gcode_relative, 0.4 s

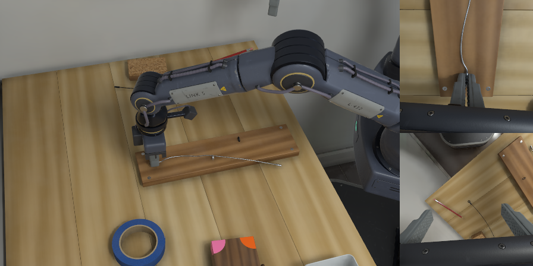R 444 -36 303, 0 0 -100, 0 100 0, 110. L 625 335 36, 0 0 -100, -49 87 0, 3. Camera 311 1008 979, 19 -63 -75, -95 -32 3

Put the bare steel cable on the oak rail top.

T2 G91 G1 X-0.6 Y-0.7 Z51.9 A1.2 B-1.9 C0.5 S0.1
